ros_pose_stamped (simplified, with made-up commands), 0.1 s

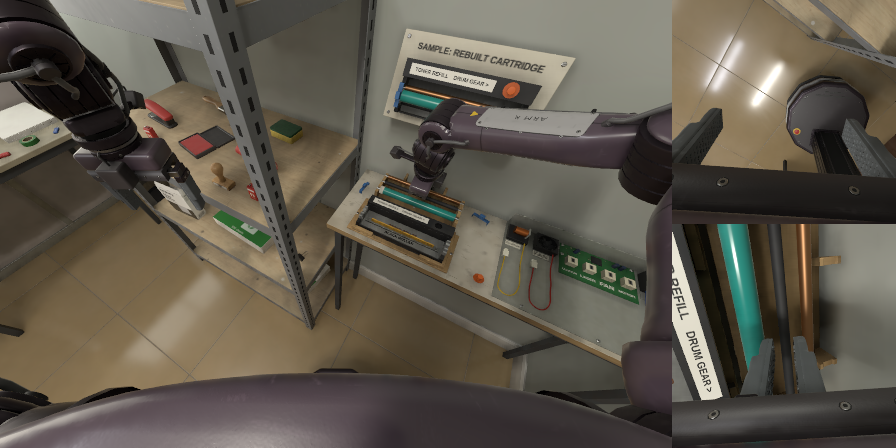R 642 -247 931, 37 -21 -91, 79 -45 42, 17. L 426 314 1113, 0 0 -100, 0 -100 0, 110. Base. Camera 130 1 1450, 59 0 -80, 1 -100 0
right_pose: {position: {x: 0.6417, y: -0.2465, z: 0.9309}, orientation: {x: 0.844, y: 0.491, z: 0.110, w: 0.186}}
right_gripper: {position: 0.0168}
left_pose: {position: {x: 0.4258, y: 0.3142, z: 1.1130}, orientation: {x: 1.000, y: 0.000, z: -0.001, w: 0.001}}
left_gripper: {position: 0.1100}
base: {forward: 0.0000, left: 0.0000, turn_left: 0.000}

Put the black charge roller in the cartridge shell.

right_pose: {position: {x: 0.6473, y: -0.2490, z: 0.9178}, orientation: {x: 0.844, y: 0.491, z: 0.110, w: 0.185}}
left_pose: {position: {x: 0.4256, y: 0.3143, z: 1.1131}, orientation: {x: 1.000, y: 0.000, z: -0.001, w: 0.001}}
